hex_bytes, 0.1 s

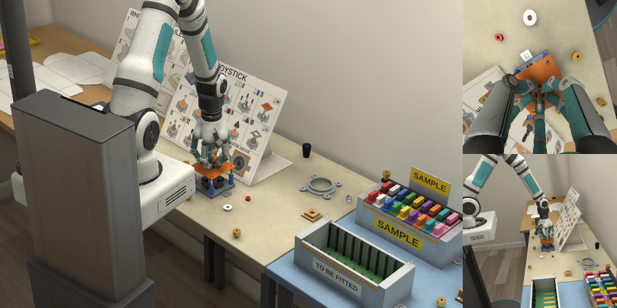R -53 1149 1849, 0 100 0, -75 0 66, 24, tips 0 -20 144, 18 -6 144, 12 16 144, -12 16 143, -18 -6 144. Base. Camera 2034, 0 52 86, 100 0 0

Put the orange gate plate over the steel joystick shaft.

8017FA8147F880C80FF188008008008008008007F77FC7F1800800800800800800800800800
